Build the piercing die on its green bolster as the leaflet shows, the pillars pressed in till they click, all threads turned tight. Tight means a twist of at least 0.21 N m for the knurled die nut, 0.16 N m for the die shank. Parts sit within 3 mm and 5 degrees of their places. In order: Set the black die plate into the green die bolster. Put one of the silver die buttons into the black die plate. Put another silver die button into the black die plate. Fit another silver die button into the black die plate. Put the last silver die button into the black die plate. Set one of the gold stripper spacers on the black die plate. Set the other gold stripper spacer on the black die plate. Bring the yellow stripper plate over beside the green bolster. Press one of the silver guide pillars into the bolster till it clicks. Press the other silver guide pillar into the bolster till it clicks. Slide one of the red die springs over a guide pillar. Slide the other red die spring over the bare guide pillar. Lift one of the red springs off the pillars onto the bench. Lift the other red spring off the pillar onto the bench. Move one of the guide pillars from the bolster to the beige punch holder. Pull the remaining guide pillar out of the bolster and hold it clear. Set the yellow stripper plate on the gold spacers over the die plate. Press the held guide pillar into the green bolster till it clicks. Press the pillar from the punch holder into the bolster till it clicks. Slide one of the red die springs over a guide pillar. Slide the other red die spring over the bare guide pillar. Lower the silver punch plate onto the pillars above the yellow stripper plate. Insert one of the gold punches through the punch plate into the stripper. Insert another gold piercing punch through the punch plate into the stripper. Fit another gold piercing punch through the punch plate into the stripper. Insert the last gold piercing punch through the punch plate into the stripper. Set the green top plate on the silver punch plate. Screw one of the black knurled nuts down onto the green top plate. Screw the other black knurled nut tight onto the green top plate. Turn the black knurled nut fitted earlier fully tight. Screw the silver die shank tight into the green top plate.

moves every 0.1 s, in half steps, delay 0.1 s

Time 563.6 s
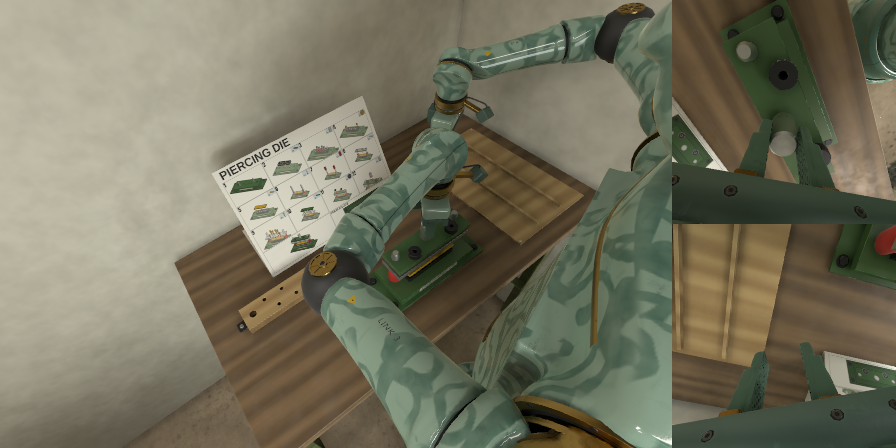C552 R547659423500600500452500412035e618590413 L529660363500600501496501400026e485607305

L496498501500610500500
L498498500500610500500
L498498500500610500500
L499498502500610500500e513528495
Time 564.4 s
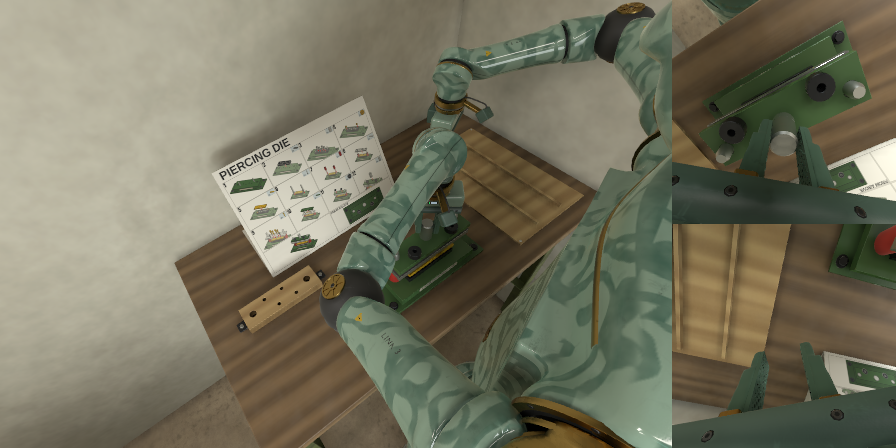C552 R547659423500600500452500412035e618590413 L528660363499600500401499511026e490618303

L502496501501610498500
L502496501501612498500
L502496501500604498500
L504496501500566498500
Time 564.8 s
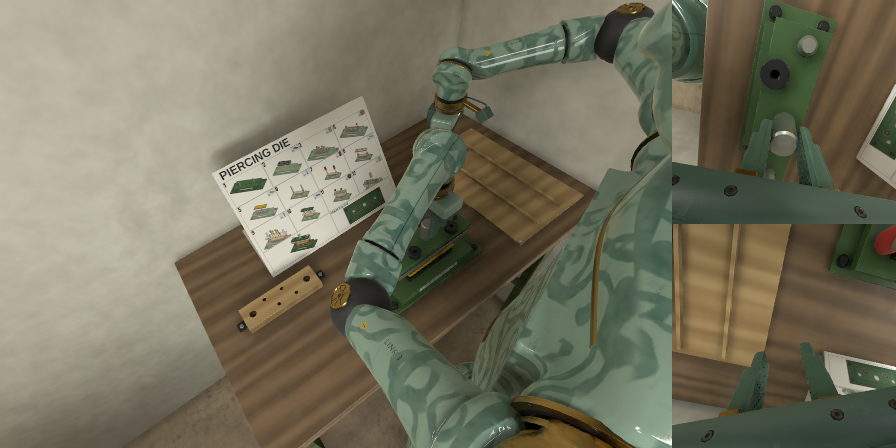C552 R547659423500600500452500412035e618590413 L528660363499600501449499586026e493623303

hold
hold
hold
L504496501499454496510e499496502
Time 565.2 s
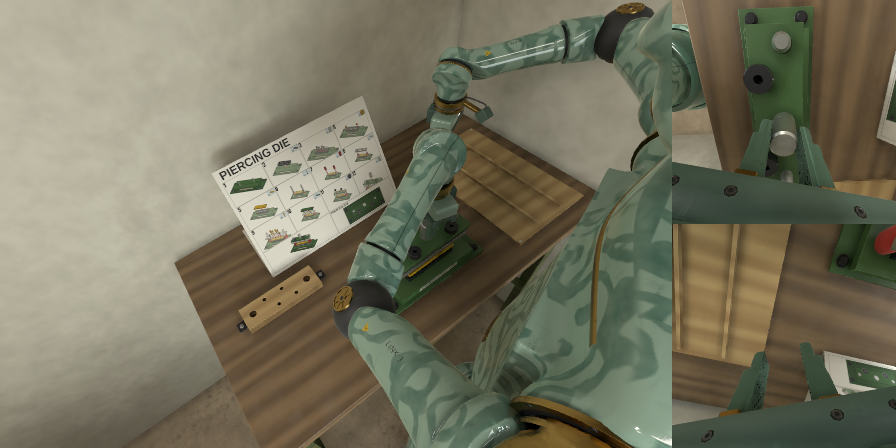C552 R547659423500600500452500412035e618590413 L528660363499600501466499594026e494624302

L504496501499408496508
L502498500500390498500
L500500498500388500500
L500498498500388500500e486480503
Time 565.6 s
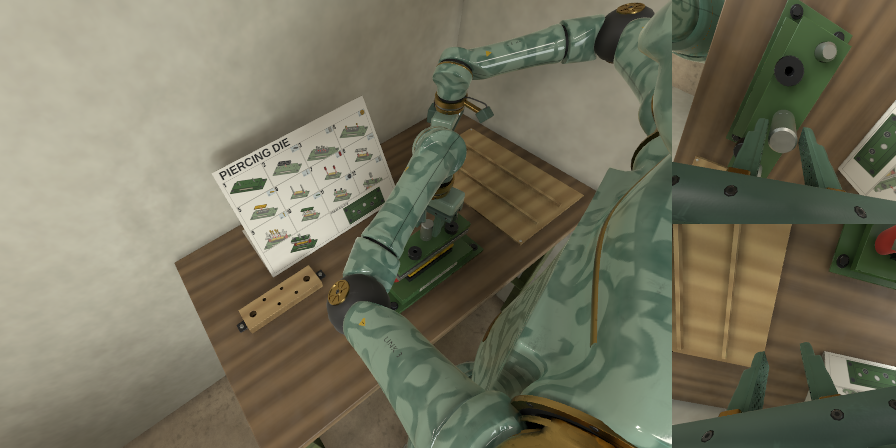C552 R547659423500600500452500412035e618590413 L528660363500600500417500556034e492621303

L502498500500390498500
L502500500500390498500
L500500498500390500500
L500498498500390500500e488478503
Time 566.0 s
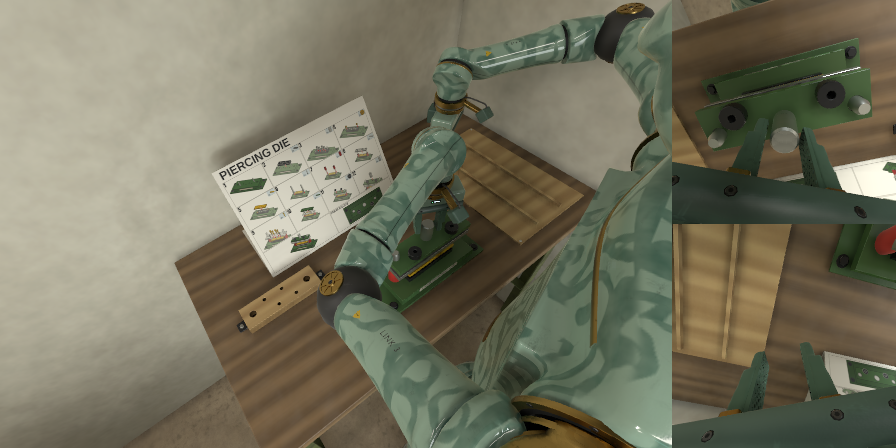C552 R547659423500600500452500412035e618590413 L529659364500600500403500477034e489616304

L500498500500390500500
L500498500500390500500
L500498500500388500500
L500498498500390500500e493480504
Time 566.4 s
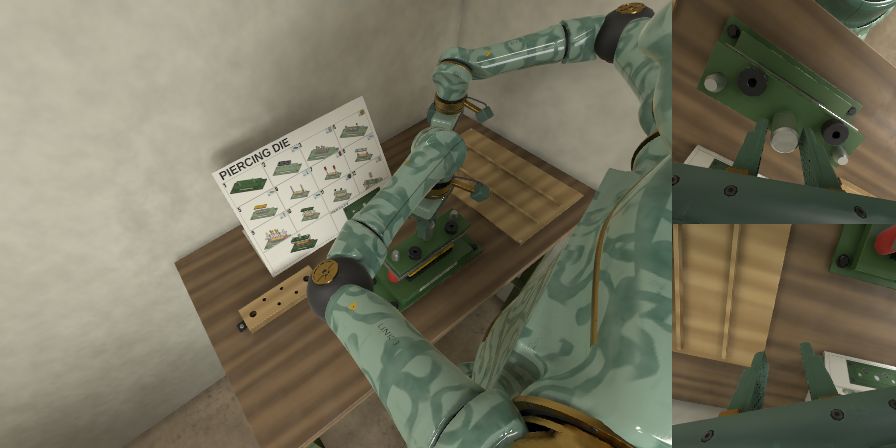C552 R547659423500600500452500412035e618590413 L528659364500600501451501413034e486611305

L500500498500390500500
L501500498500390500500
L502498500500390500500
L500498500500390498500
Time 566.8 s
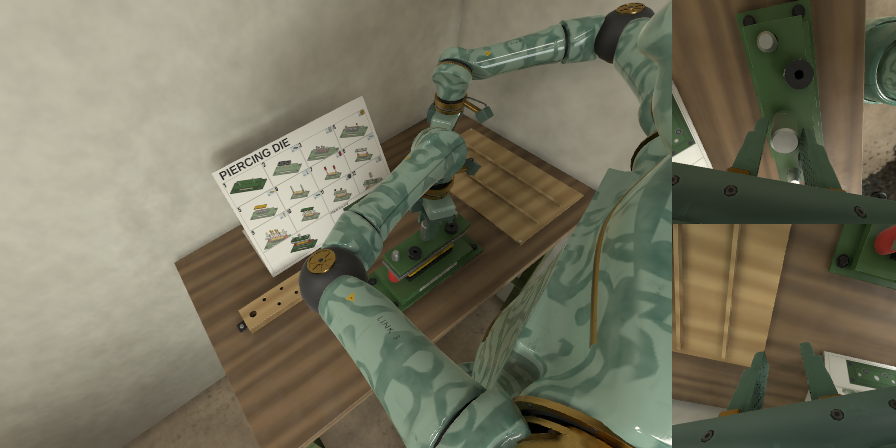C552 R547659423500600500452500412035e618590413 L528659363500600501530501405034e485606305

L500498500500390498500
L500500498500388500500e497478503
L500500498500388500500
L500498498500390500500
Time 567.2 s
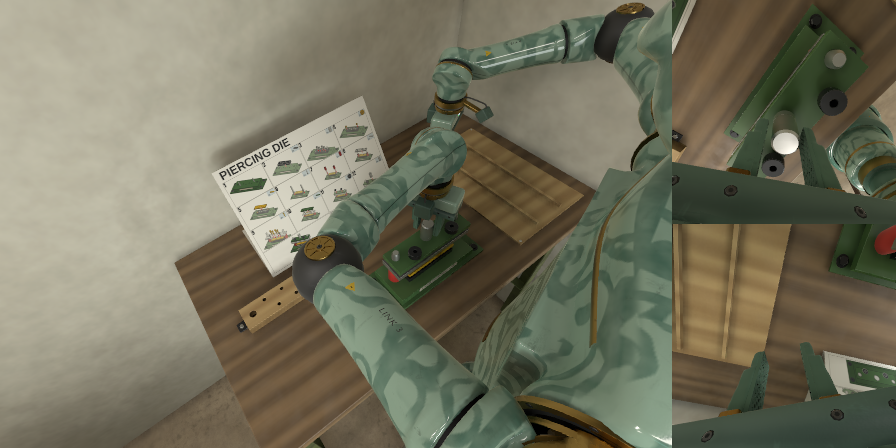C552 R547659423500600500452500412035e618590413 L528660363500600501590500457034e484600306

L500498500500390500500
L502498500500390500500
L502498500500388498500
L500498498500388498500
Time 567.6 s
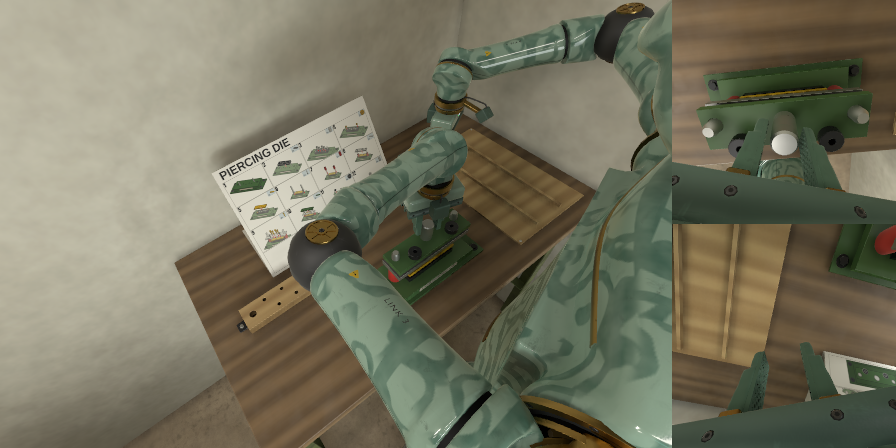C552 R547659423500600500452500412035e618590413 L529659364500600501593500537034e484593308

L500500498500390500500e503474503
L500500500500390500500
L500498500500398500500
L500498498500436500500
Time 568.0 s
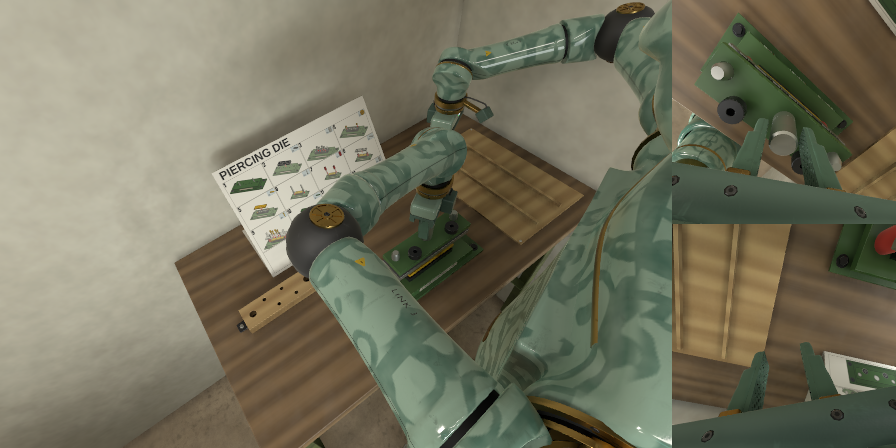C552 R547659423500600500452500412035e618590413 L528659364500600500536500593034e484587309

L501498498500484500466
L501500498500542500500
L502500500500586500500
L500500500500606500500
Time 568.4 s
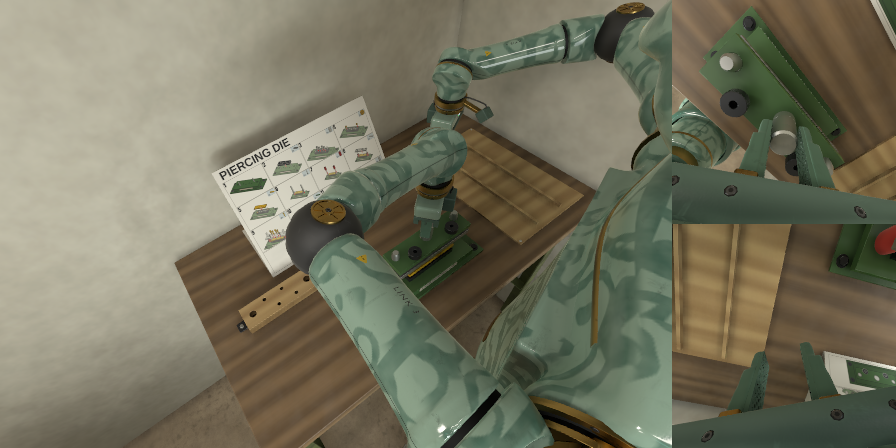C552 R547659423500600500452500412035e618590413 L528659363500600501539500592026e485586309

L500500500500612498500
L500498498500612498500
L500498498500610500500
L500498498500610500500e496538491
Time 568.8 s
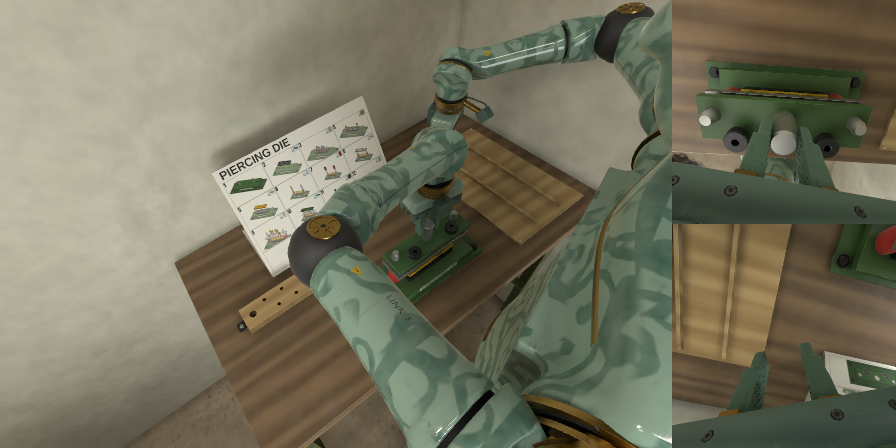C552 R547659423500600500452500412035e618590413 L529659364500600500594500534026e484592308

L500498498500610498500
L500498498500612498500
L500498498501612498500
L500498498501610496500
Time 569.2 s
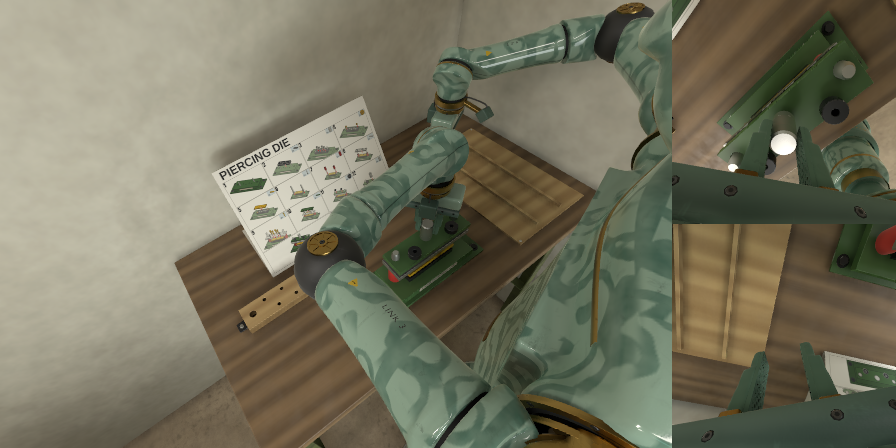C552 R547659423500600500452500412035e618590413 L529659364499600500589501454026e484599307

L500498498499610496500
L498498499500612498500
L498498499500612498500
L498498499500610498500e507530494
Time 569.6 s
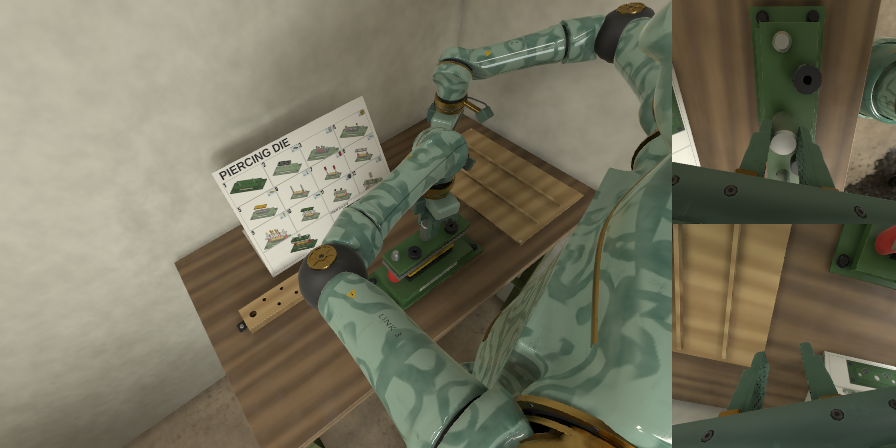C552 R547659423500600500452500412035e618590413 L529659364500600501526501404026e484604306

L498498499500610500500
L498498499500612500500
L498498500500610500500
L498498500500610500500e511528495
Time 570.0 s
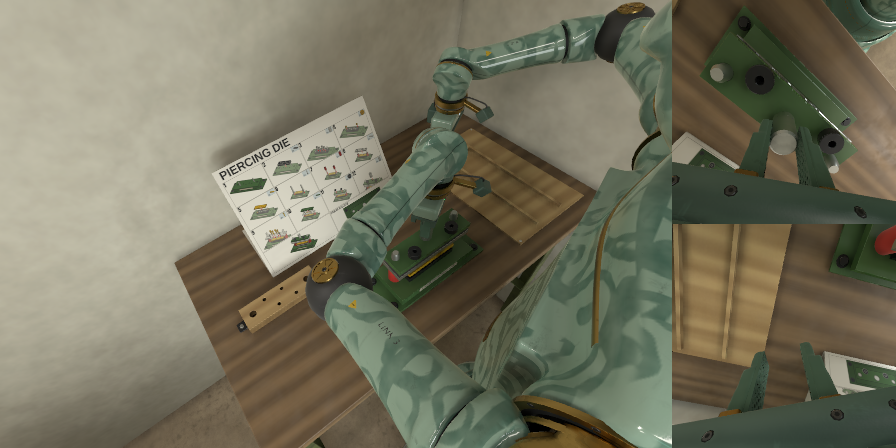C552 R547659423500600500452500412035e618590413 L529660363500600501447500415026e486610305

L498498500500612500500
L498498500500612500500
L500498502500610498500
L500498502500610498500e513526495
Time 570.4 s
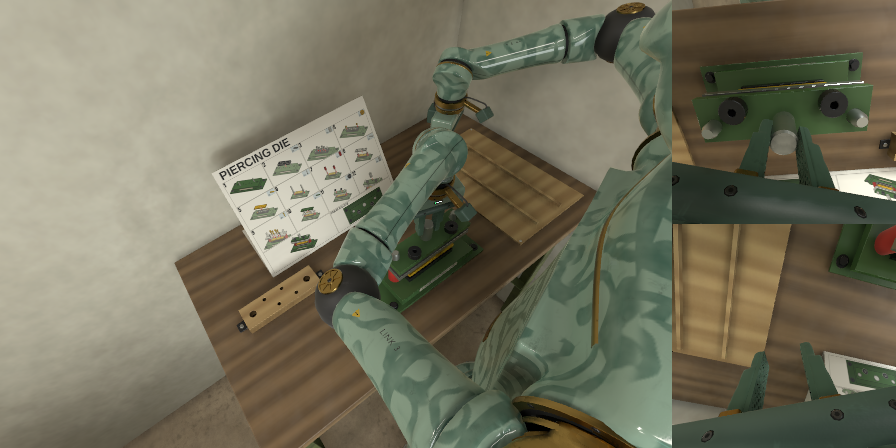C552 R547659423500600500452500412035e618590413 L528660363499600500404499471026e488615304

L500496502501610498500
L500496502501610498500
L502496501500612498500e517524496
L502496501500612498500
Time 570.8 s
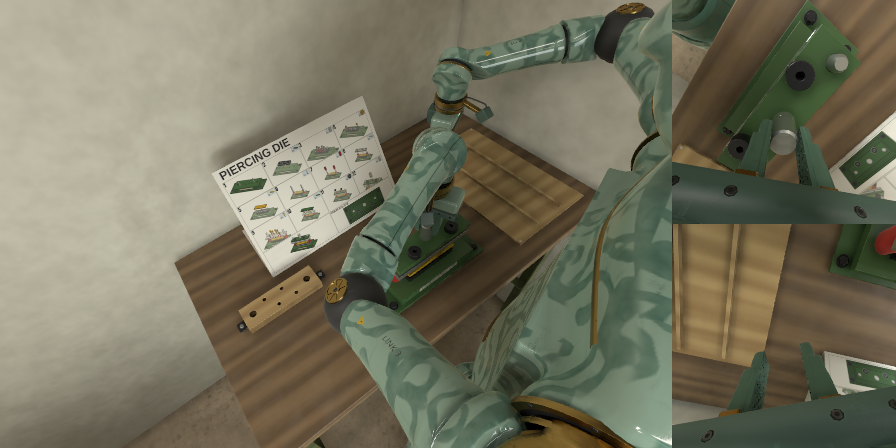C552 R547659423500600500452500412035e618590413 L528660363499600500419499558026e491620303

L502496501500604498500
L504496501500564498500
L504496499499524496500
L504496499499504496500
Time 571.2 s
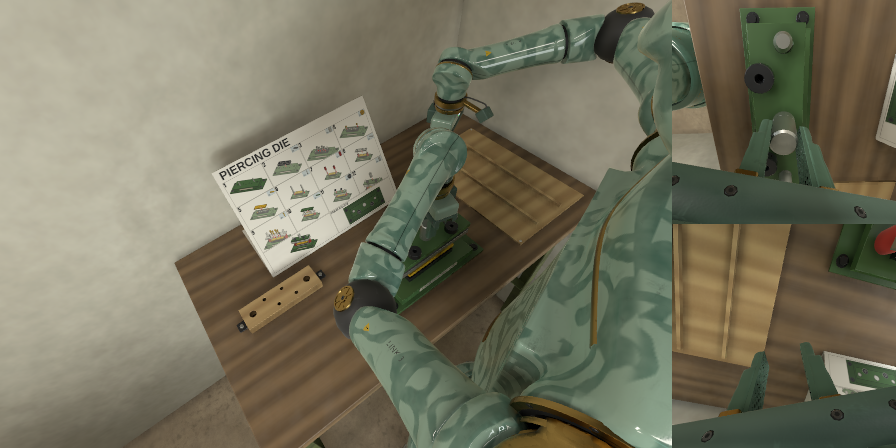C552 R547659423500600500452500412035e618590413 L528660363499600501466499594026e494624302

hold
L504496499500492498510
L504496499500454498508
L502496500500412498500e490484502
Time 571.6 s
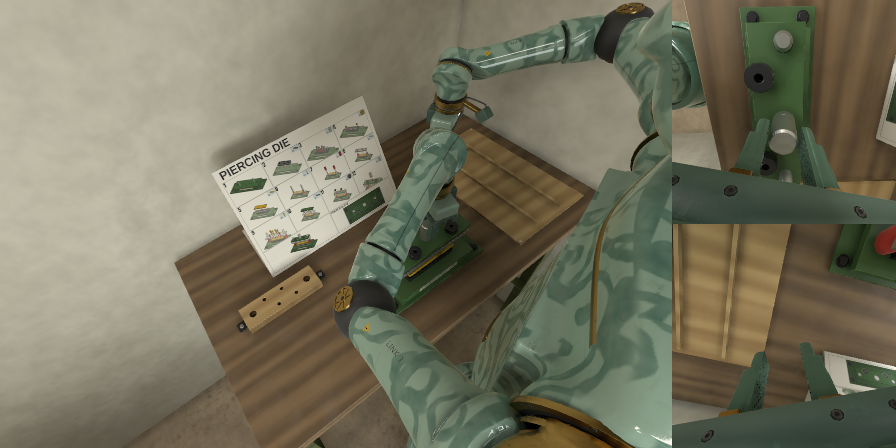C552 R547659423500600500452500412035e618590413 L528659363499600501461499592036e494624302

L500500500500392498500
L500500500500390498500
L500500498500390498500
L500498498500390500500e486482503
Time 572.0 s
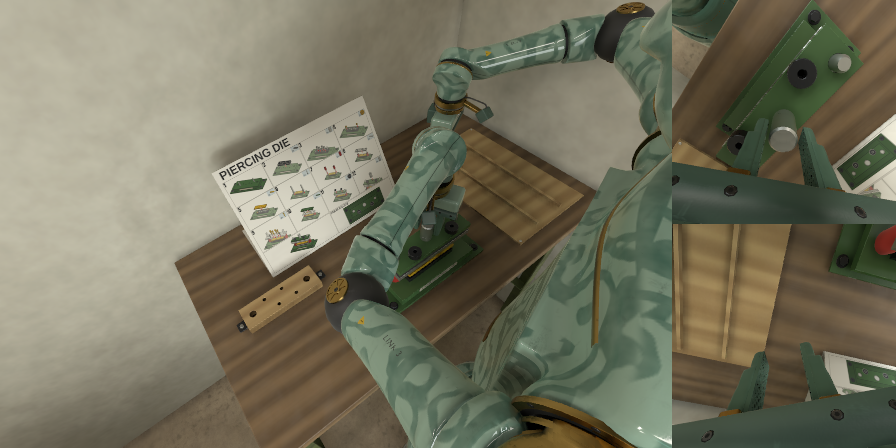C552 R547659423500600500452500412035e618590413 L528659364500600500407500538034e491620303

L500498500500390500500
L502500500500388500500
L500498498500388500500
L500498498500390500500
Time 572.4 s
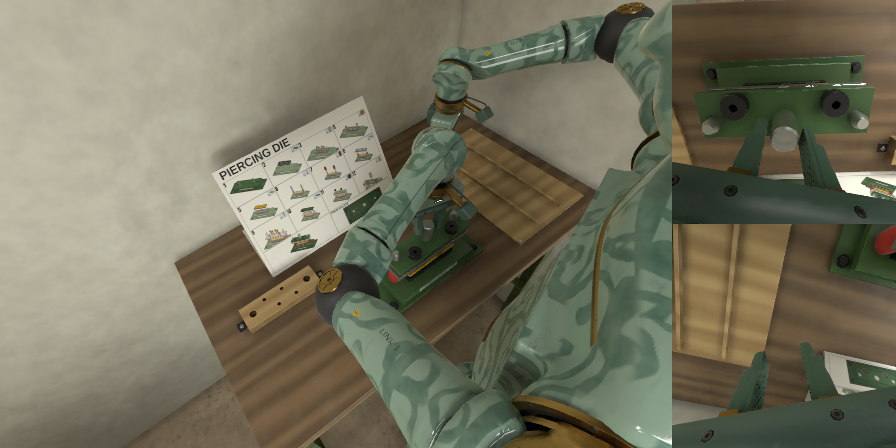C552 R547659423500600500452500412035e618590413 L528659364500600500406500467034e488615304

L500498500500390500500e490480502
L500500500500390500500
L502500500500390500500
L501498498500390500500
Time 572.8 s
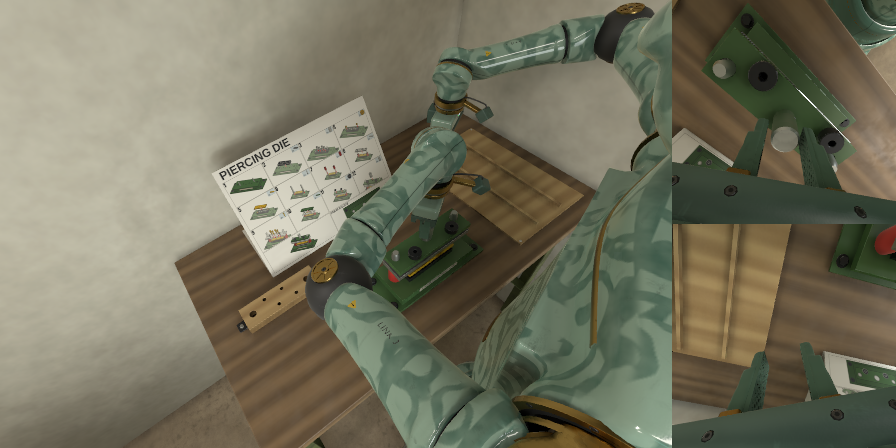C552 R547659423500600500452500412035e618590413 L528659364500600501470500405034e486610305

L500498498500390500500
L500498500500390500500e494478501
L500500500500390500500
L501500498500388498500
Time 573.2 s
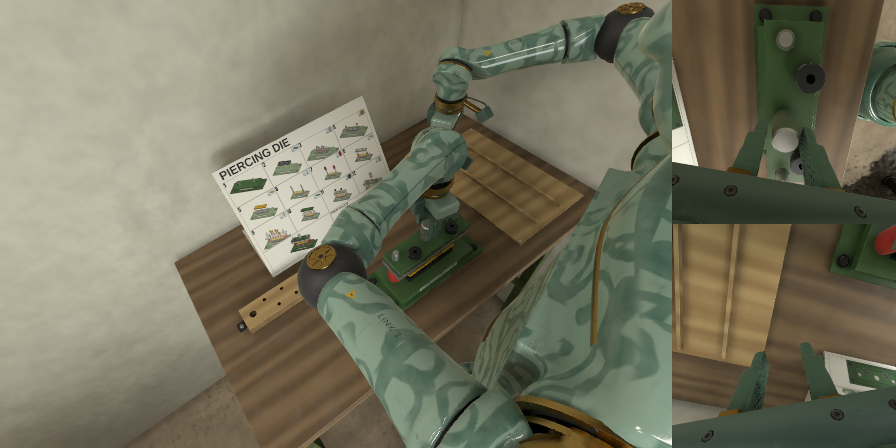C552 R547659423500600500452500412035e618590413 L528659364500600501549501413034e484604306

L500498498500388498500
L500498498500390500500
L500498500500390500500
L502498500500390500500e499476504
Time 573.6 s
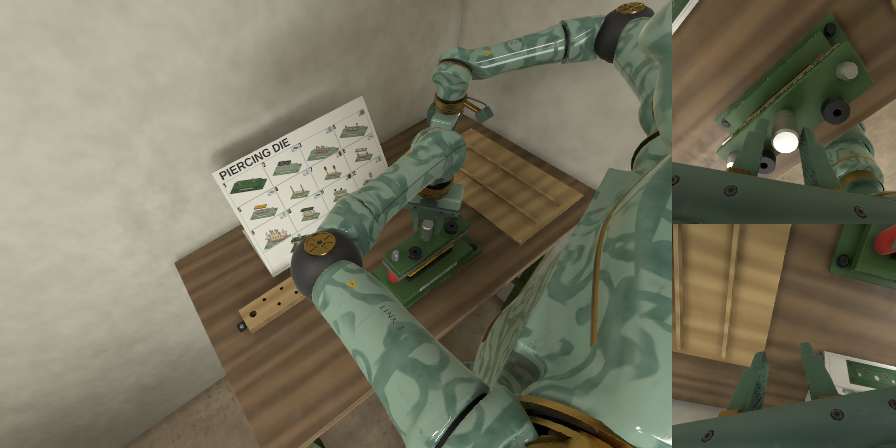C552 R547659423500600500452500412035e618590413 L528659363500600501597500476034e483598307

L500498500500388500500
L500500498500388500500
L500498500500390500500
L502498500500390500500
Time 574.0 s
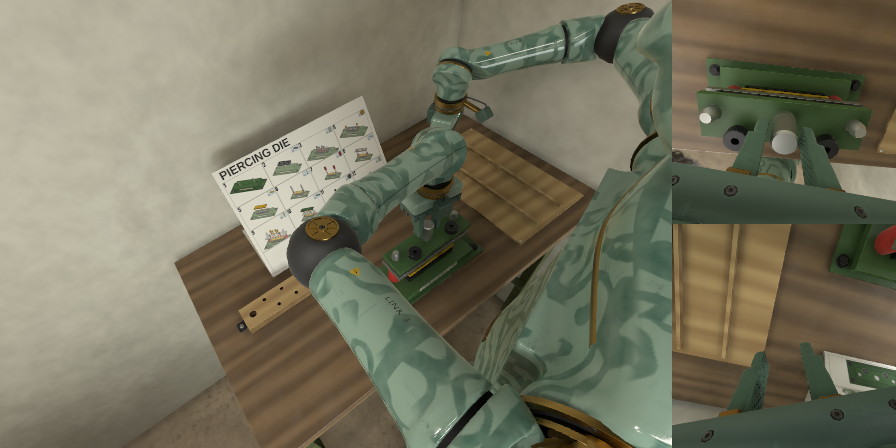C552 R547659423500600500452500412035e618590413 L528659363500600500588500547034e483592308

L500498500500390500500
L500500498500398500500
L500500498502434500500
L501498498502484500466
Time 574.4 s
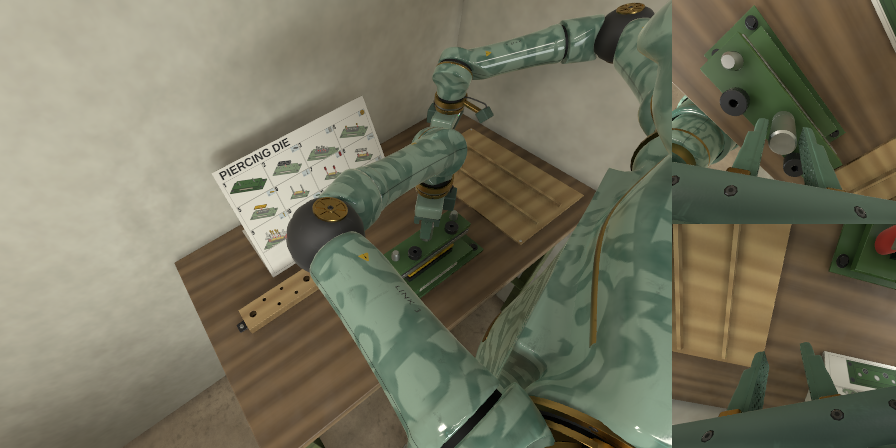C552 R547659423500600500452500412035e618590413 L528659363500600500522500598034e485585309

L500498500500542500500e495520495
L500498500500588500500
L502498500500608500500
L502498500500612498500
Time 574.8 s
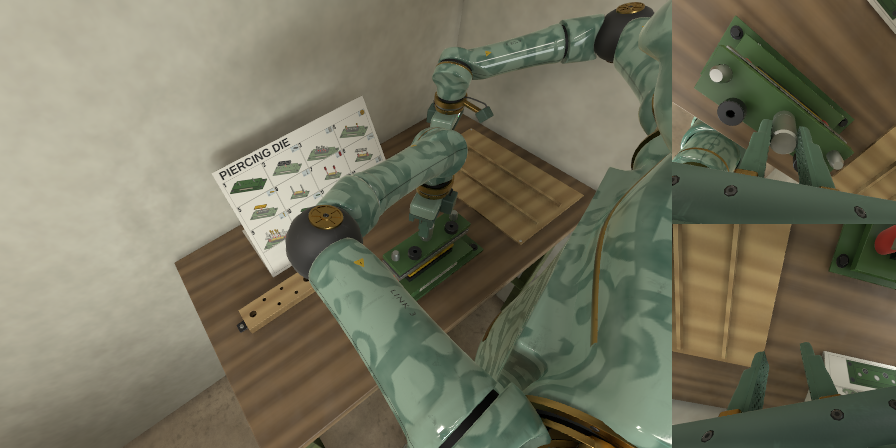C552 R547659423500600500452500412035e618590413 L528659363500600501557500582026e484588308

L500498498500612498500
L500498498500610498500
L500498498500610500500
L500498498500610498500
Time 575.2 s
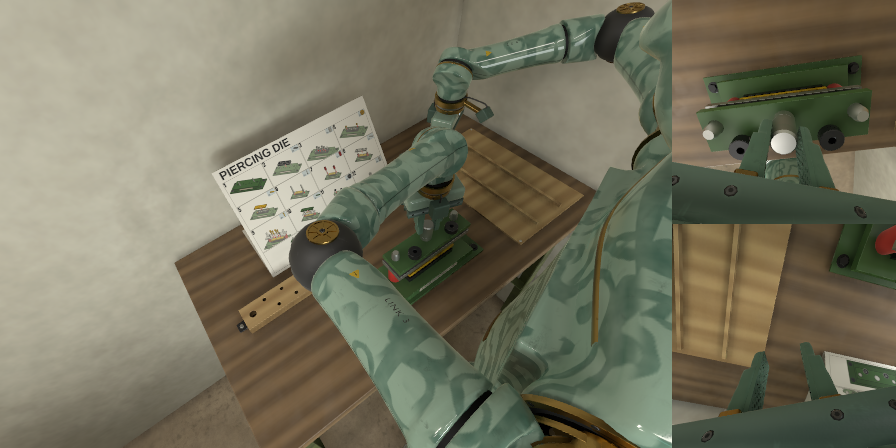C552 R547659423500600500452500412035e618590413 L529659364499600500599501514026e484594308

L500498498500612498500e498536492
L500498498500612498500
L500498498500610498500
L500498498500610498500
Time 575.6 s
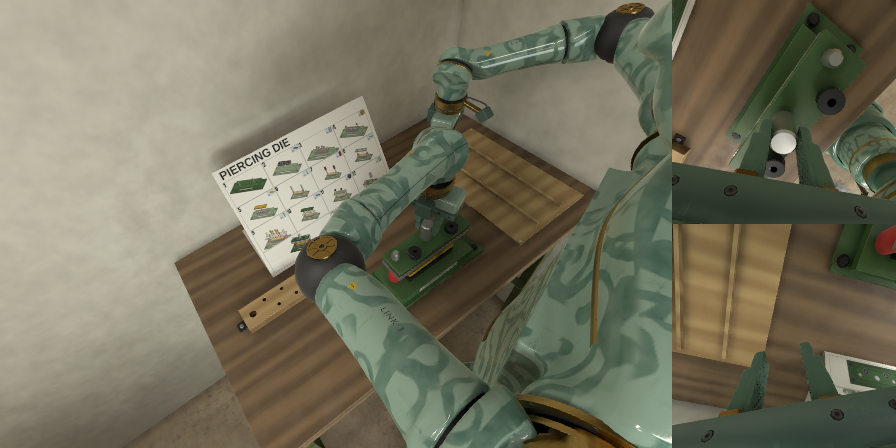C552 R547659423500600500452500412035e618590413 L529659364499600500578501437026e484600307

L500498498500612498500
L498498499500612498500
L498498499500612498500e506530492
L498498499500610500500
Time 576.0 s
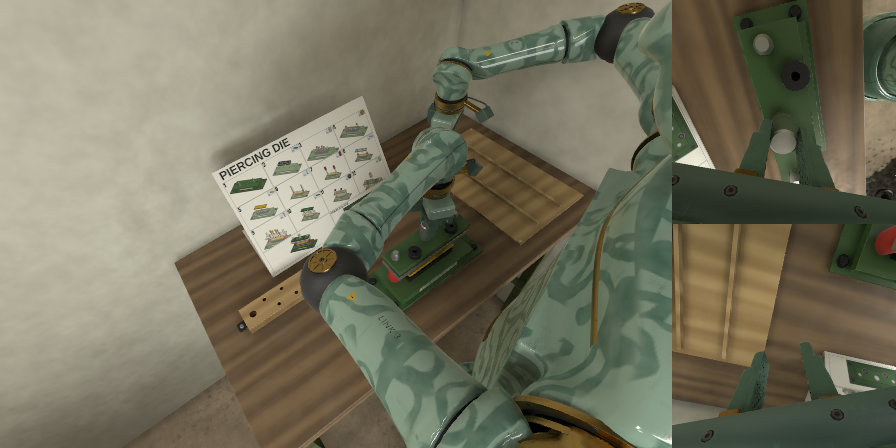C552 R547659423500600500452500412035e618590413 L529659363500600501506501400026e485606306

L498498499500610500500
L498498500500610500500
L498498500500612500500e511528495
L498498500502610500500
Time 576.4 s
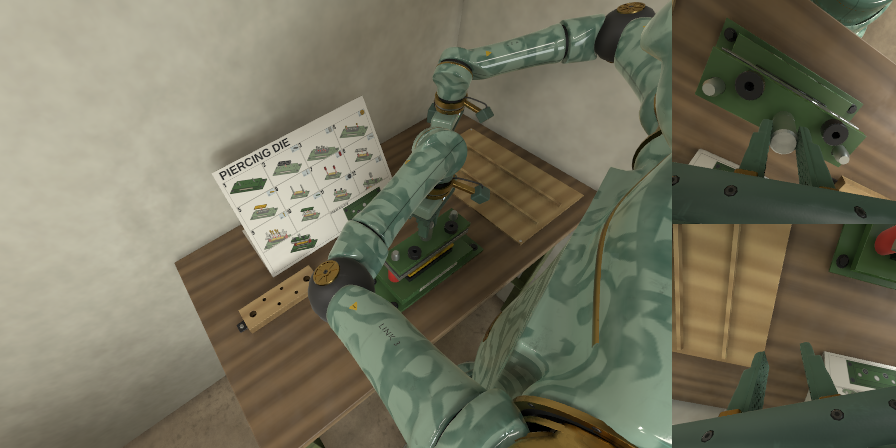C552 R547659423500600500452500412035e618590413 L529660363500600500431500428026e487611305

L500498500502610500500
L500498502500610500500
L500496502500610498500e514526497
L500496502501610498500
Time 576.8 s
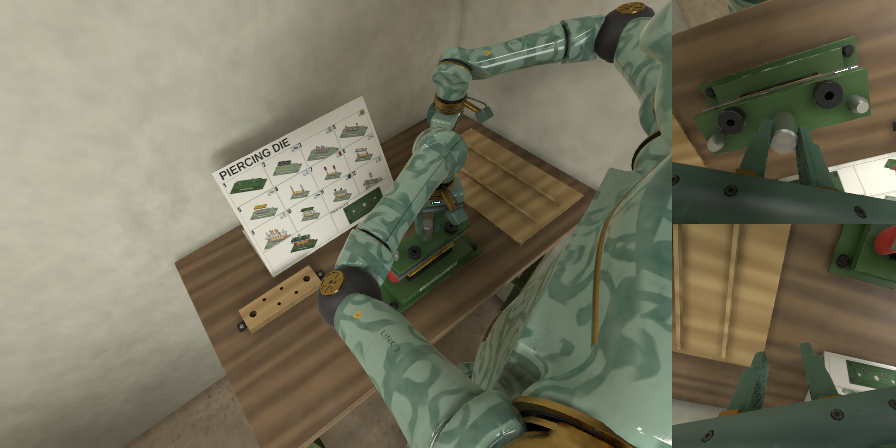C552 R547659423500600500452500412035e618590413 L528660363499600500400499501026e489616304

L502496501501612498500
L502496501501612498500
L502496501500610498500e519524495
L502496501500602498500
